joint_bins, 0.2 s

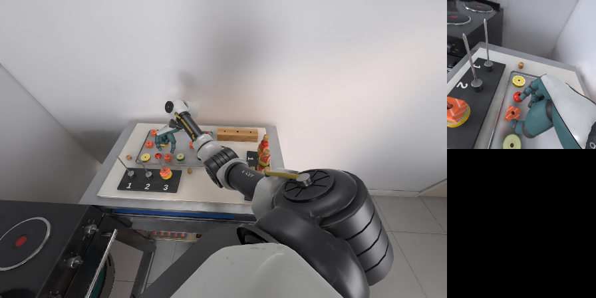R joints 43 11 59 47 -84 -30, 594 -193 83, -22 33 -92, 83 56 0, 27, tips 15 18 124, 15 76 125, 6 44 74, -10 40 66, -21 39 59. Torso joints 451. Base. Head -43 50. Camera 50 -56 689, 47 -43 -77, -68 -73 0

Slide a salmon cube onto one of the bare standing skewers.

128 128 127 128 128 127 72 128 128 128 128 128 128 128 128 128 128 128 128 128 128 128 128 128 128 128 128 128
